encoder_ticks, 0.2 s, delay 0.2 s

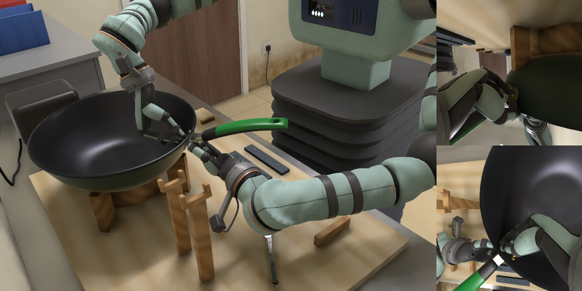R joints 70 40 -56 81 123 -92 128, 508 -32 1018, -42 78 -46, 44 -27 -86, 0, tips 12 34 104, 18 41 105, 3 40 105. L joints 38 22 -34 71 158 -76 151, 497 -19 1008, 35 -77 54, 63 61 47, 5, tips 14 -26 90, 15 -52 91, 5 -37 60. Torso joints 302. Base. Camera 831 484 1397, -52 -65 -56, -75 66 -7
2846,2506,1409,2968,3446,1005,3507,0,12,34,104,18,41,105,3,40,105,2483,2299,1663,2852,3847,1180,3766,5,14,-26,90,15,-52,91,5,-37,60,302,0,0,2048

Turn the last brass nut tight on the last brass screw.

2846,2505,1408,2969,3445,1006,3509,0,13,40,103,17,37,104,4,39,104,2482,2298,1663,2853,3844,1181,3763,4,15,-30,90,15,-51,92,5,-37,63,302,0,0,2048
